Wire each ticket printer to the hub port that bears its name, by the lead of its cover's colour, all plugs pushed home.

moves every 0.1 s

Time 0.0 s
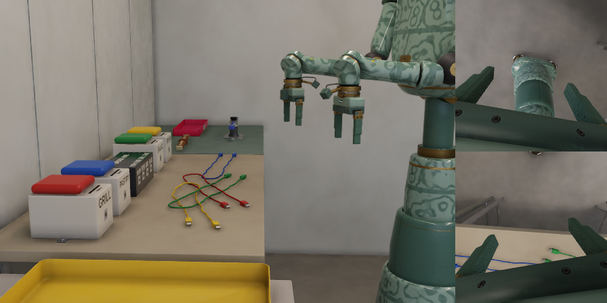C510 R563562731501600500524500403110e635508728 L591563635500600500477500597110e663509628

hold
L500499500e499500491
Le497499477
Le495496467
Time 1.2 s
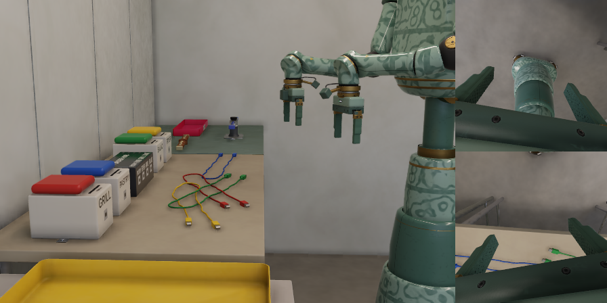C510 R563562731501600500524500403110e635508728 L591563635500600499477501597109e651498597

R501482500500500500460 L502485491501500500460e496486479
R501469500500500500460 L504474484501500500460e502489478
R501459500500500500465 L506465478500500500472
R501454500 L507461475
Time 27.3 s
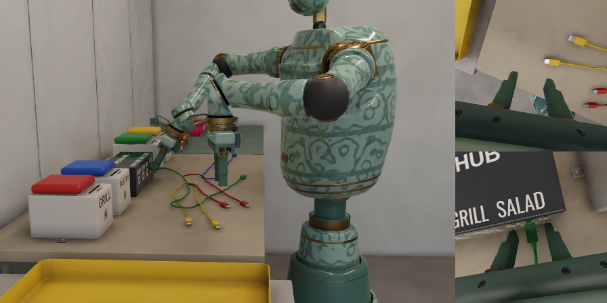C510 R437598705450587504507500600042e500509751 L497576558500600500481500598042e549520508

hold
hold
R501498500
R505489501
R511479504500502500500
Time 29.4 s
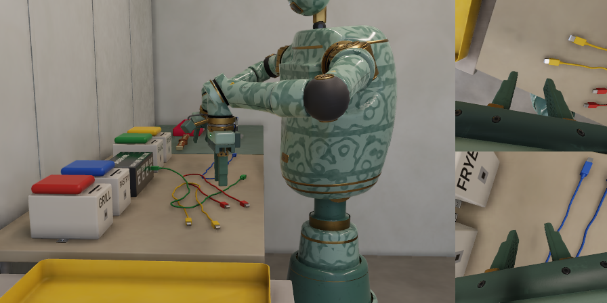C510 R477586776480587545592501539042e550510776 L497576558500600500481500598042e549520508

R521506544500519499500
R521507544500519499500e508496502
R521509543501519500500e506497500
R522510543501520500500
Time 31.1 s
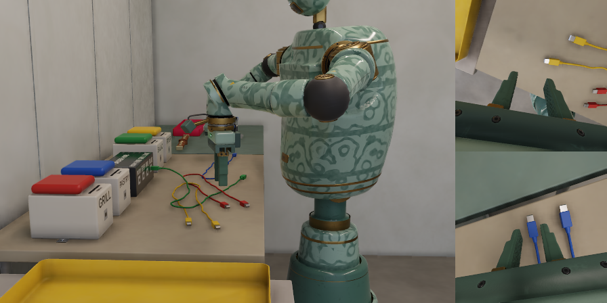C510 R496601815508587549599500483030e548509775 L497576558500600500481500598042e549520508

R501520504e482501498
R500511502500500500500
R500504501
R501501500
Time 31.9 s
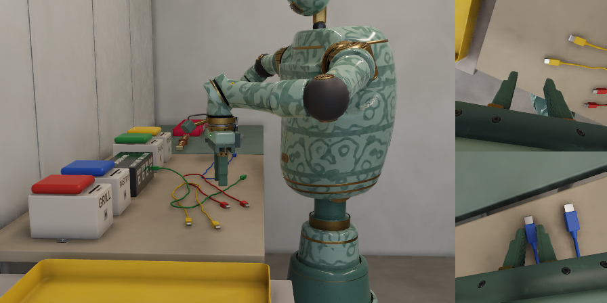C510 R496607816508587549599500484015e542510775 L497576558500600500481500598042e549520508

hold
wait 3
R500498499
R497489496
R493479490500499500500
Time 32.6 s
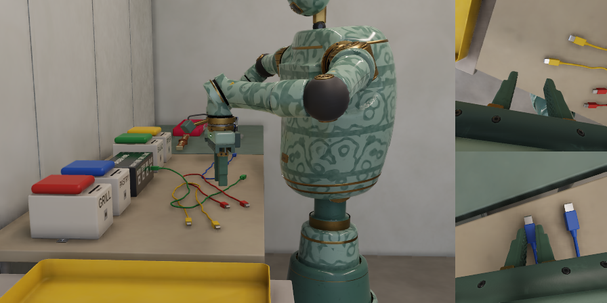C510 R495605815508587549599500484015e544509775 L497576558500600500481500598042e549520508

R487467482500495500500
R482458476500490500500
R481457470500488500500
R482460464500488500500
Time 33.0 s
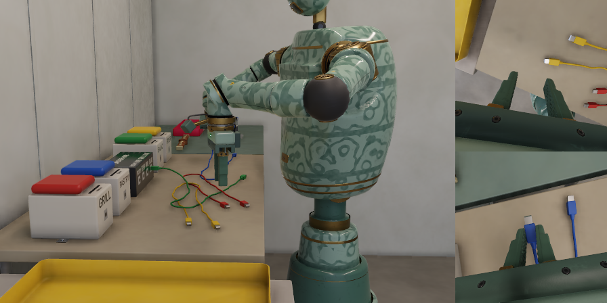C510 R489591807503587550600500494016e551506776 L497576558500600500481500598042e549520508

R482465460500488500500
R482469456500487499500e499499500
R483473453500487499500e495502500
R484477450500487500500
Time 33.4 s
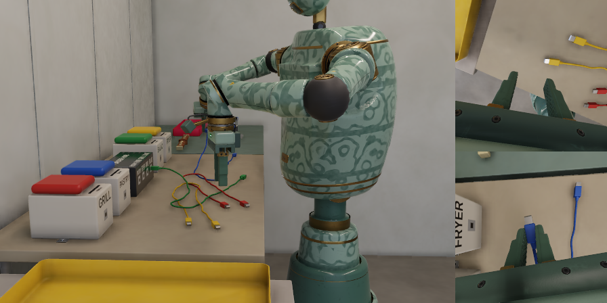C510 R481575787493586550599500514015e552505776 L497576558500600500481500598042e549520508

R485482448500487500500
R486486447500488500500
R487489445500488500500
R488491445500487499500
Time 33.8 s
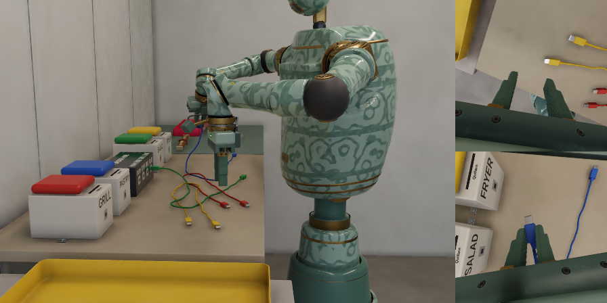C510 R474569767484586548595500530015e543506775 L497576558500600500481500598042e549520508

R489493445499487499500
R489496444499488500500
R489499444500488500500
R490500444500488500500e459500484
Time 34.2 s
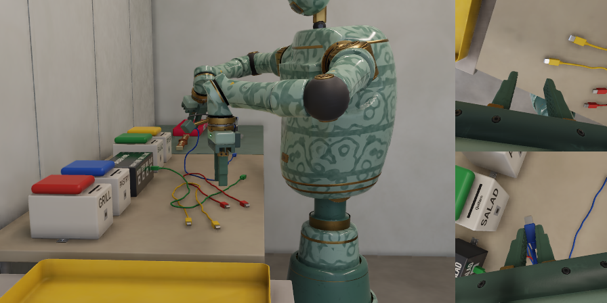C510 R469567740475586544587500550015e528508771 L497576558500600500481500598042e549520508

R491501444499487500500e459495480
R491500444499487500500e458495475
R492502444500488500500
R492503444500488500500e458498466
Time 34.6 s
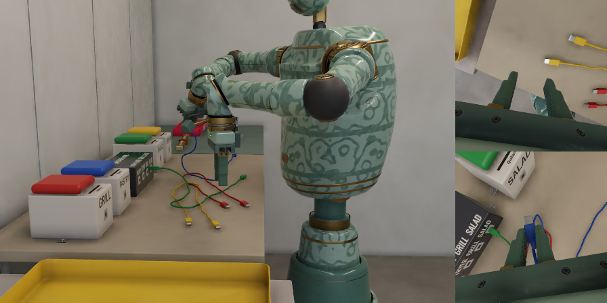C510 R465567718468586539577500563015e509506760 L497576558500600500481500598042e549520508

R492504444499488500500e461491464
R491503443499487500500e463485460
R492503443499487500500e466481456
R492504443499487499500e470485453
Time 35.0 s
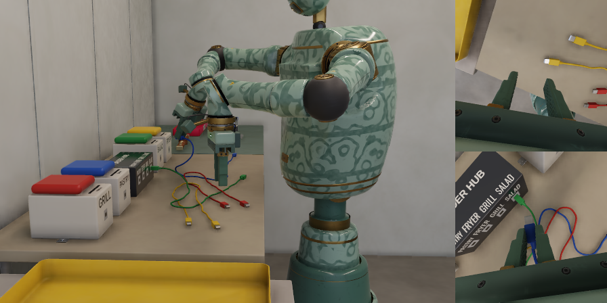C510 R460569694461586533564500576015e492501742 L497576558500600500481500598042e549520508

R491505444499487500500
R491507444499488500500e479499454
R491508444499488500500e482499451
R492509444499487500500e486503452
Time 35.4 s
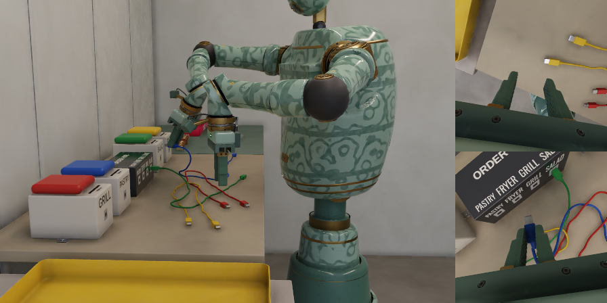C510 R456572666456586524547500588015e482499721 L497576558500600500481500598042e549520508

R491512444499487500500
R491514445499487500500
R491518446499487500500e496513456
R490521447499487500500e499512456
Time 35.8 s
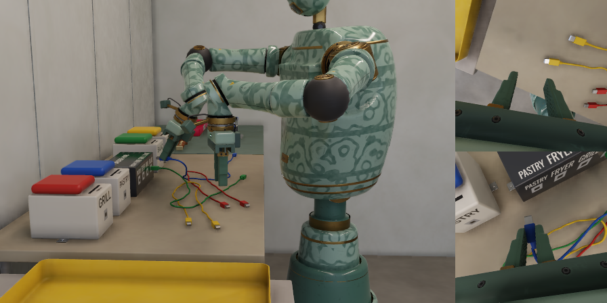C510 R452577645453587517532499595015e479503701 L497576558500600500481500598042e549520508

R490524448499487500500e501517459
R489526451499487500500
R484529455499489500500
R479529461499492501500
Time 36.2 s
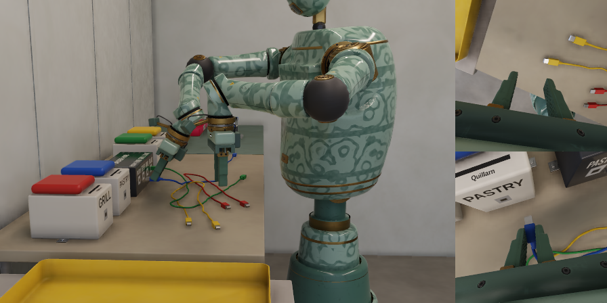C510 R447588623451587508514499599015e480512683 L497576558500600500481500598042e549520508

R479525476499495501500
R481518491
R488509500
hold
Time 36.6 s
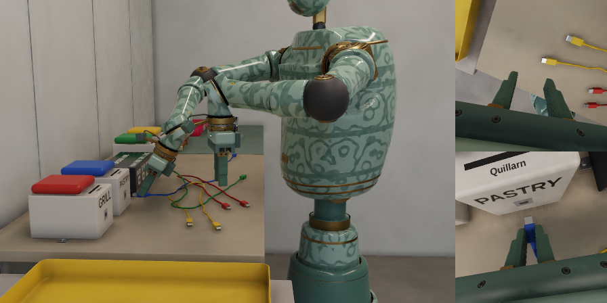C510 R438598614450587504508500600015e483520676 L497576558500600500481500598042e549520508

R499500501
hold
hold
R496500500
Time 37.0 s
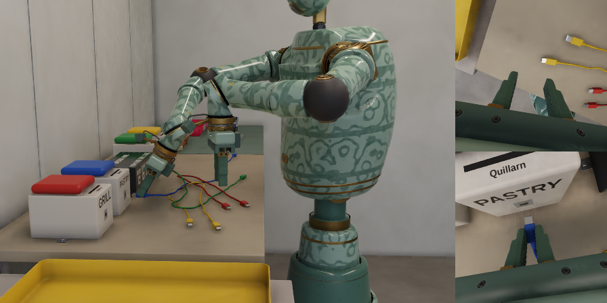C510 R438598615450586504508500600015e483520676 L497576558500600500481500598042e549520508

R493499499
R492499499
R493499500
R493499501
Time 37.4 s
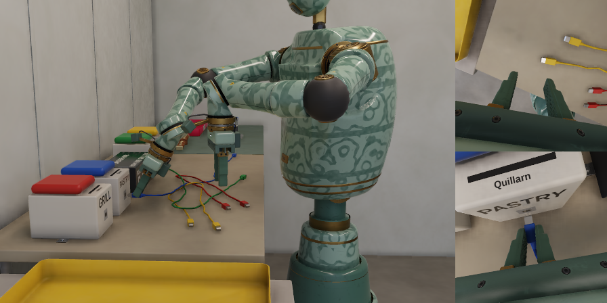C510 R435598614450587504508500600015e483521675 L497576558500600500481500598042e549520508

R493499501
R493500500
R492500500
R491500501500500501500
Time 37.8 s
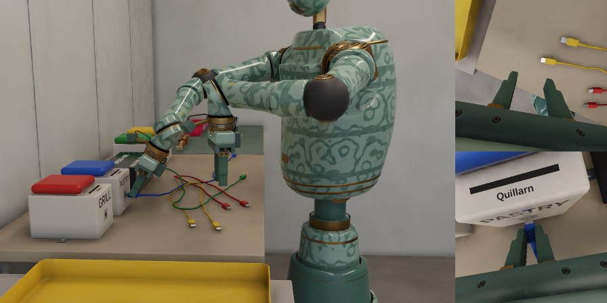C510 R432598614450587504508500600015e484522674 L497576558500600500481500598042e549520508

R489500501
R487500501499500502500
R486500501
R485500501500500503500
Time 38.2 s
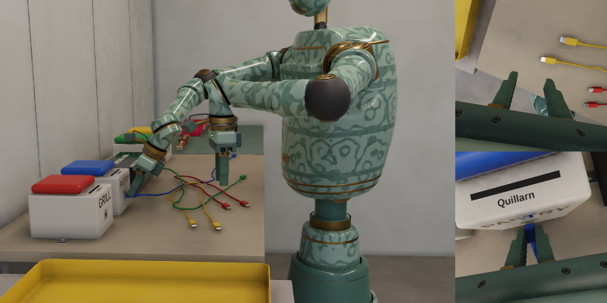C510 R431598615451587504508500600015e484522674 L497576558500600500481500598042e549520508

hold
R491500501
R499500501499500501500
R500500500
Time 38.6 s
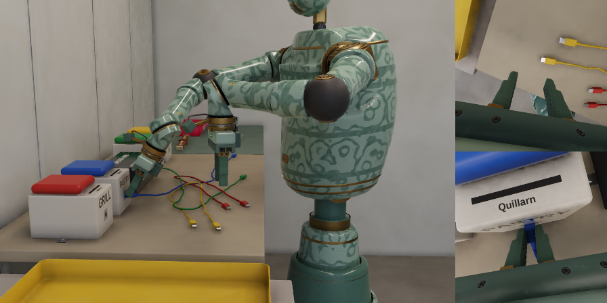C510 R430598615450587504508500600015e484522674 L497576558500600500481500598042e549520508

R500500500
hold
hold
R500500500500500500527 L502491494
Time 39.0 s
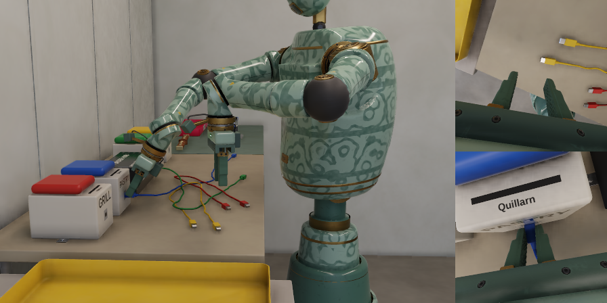C510 R430598615450587504508500600015e484522674 L497576558500600500481500598042e549520508

L504483485
L506480471
R502497500 L509481460
R506489499 L511486453
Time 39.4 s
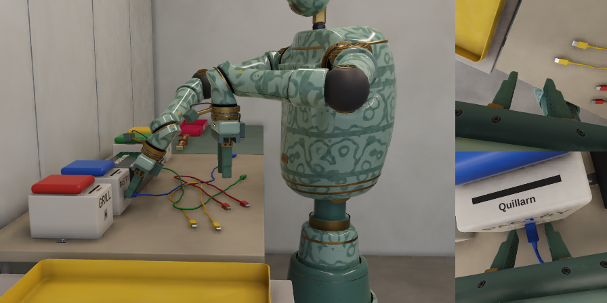C510 R430597615450587504508500600042e484522674 L499568544500600500482500598042e558515504

R511480498500499500500 L511492453
R515477495500493500500 L509496462
R517480492500487500500 L506498474
R519484490500483500500 L503499487
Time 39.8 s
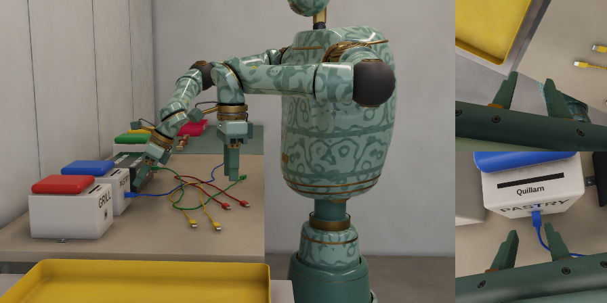C510 R437588612450586497495500600042e481515678 L503566530500600501481499598042e569512502

R519487488500482500500
R520490487500481500500 L500500500
R520492486500481500500
R521494485500481500500
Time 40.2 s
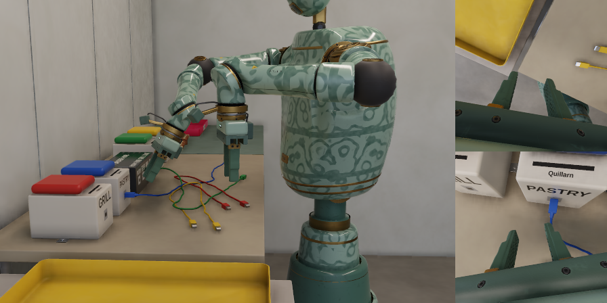C510 R445584605452586483467500594042e480512682 L503567529500600500481500598042e569512502

R521496485500481500500
R521497485500482500500
R522498485500482500500
R522499484500481500500
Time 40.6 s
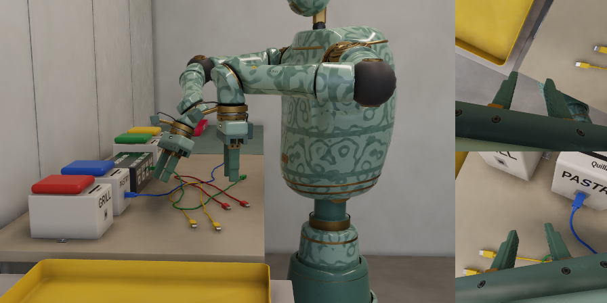C510 R455583599459586471442499582042e480511683 L502567529500600500481500598042e569512502

R522500484500481500500
R522500484499481500500
R522501484499481499500
R521502485500482499500
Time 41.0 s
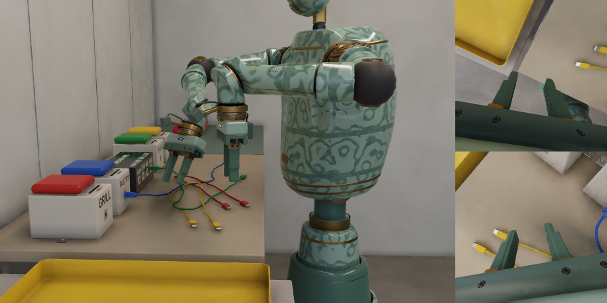C510 R464584592469587461422500562042e480512682 L503566529500600500481500598042e569512502

R521503485500482500500
R522503485500481500500e502500493
R523504486500481500500
R522504486499481500500
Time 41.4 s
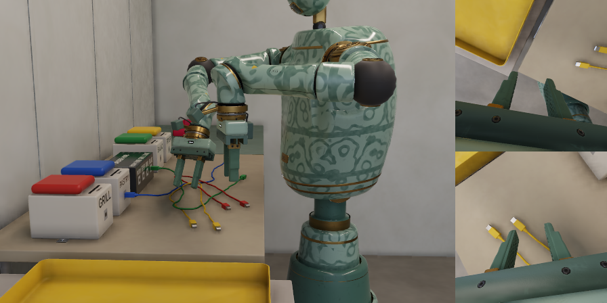C510 R472585586479587455409499541042e481512679 L502566529500600500481500598042e569512502

R522506486499481500500
R521506486500482500500
R521507486500482500500
R522508487500481500500
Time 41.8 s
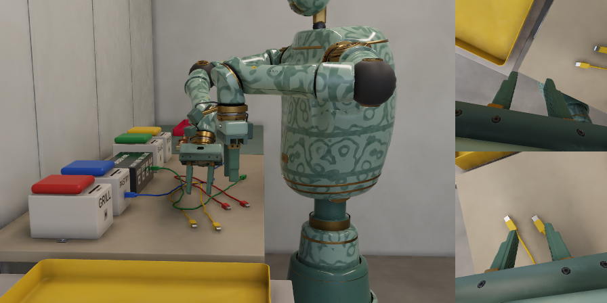C510 R481588579492587451401499514042e483515675 L502567529500600500481500598042e569512502

R521509488500481500500
R520510488500481500500
R519511488499482500500
R515509491499486500500
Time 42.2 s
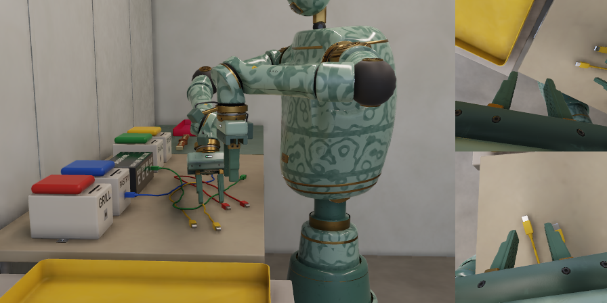C510 R491593573508586450401500484042e485520669 L502567529500600500481500598042e569512502

R511506495500490500500
R505503498500495500500
hold
hold
hold
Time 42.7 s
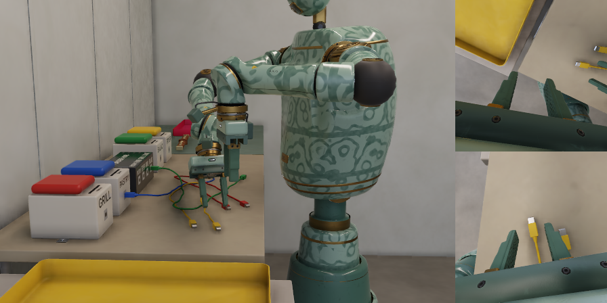C510 R492595572511586451403500477042e486522667 L502567529500600500481500598042e569512502

R501508499500500500488
R501517498
R501524497500499500500
R501526497
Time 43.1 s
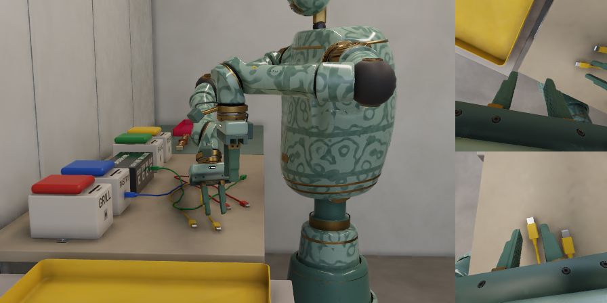C510 R493600572511586451403500477030e488526666 L503567529500600500481500598042e569512502

R501521498500500500500
R501512499
R500505500
hold
